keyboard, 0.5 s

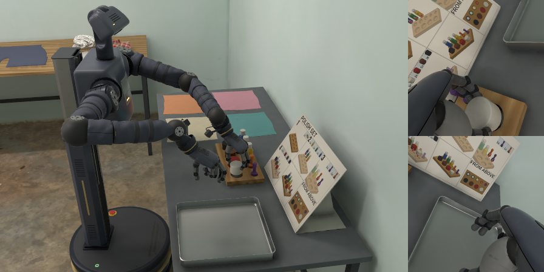R 6 874 1208, 0 100 0, 100 0 -9, 62, tips 15 8 124, 24 85 126, 6 85 126, -10 40 66, -22 39 59. L 126 994 1465, 0 100 1, -86 0 51, 44, tips 15 -16 124, 24 -75 126, 6 -75 125, -10 -43 56, -22 -42 51. Base. Camera 1070, -1 50 86, 100 1 0

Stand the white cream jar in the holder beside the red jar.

R> x1 L> d2 f4 x15
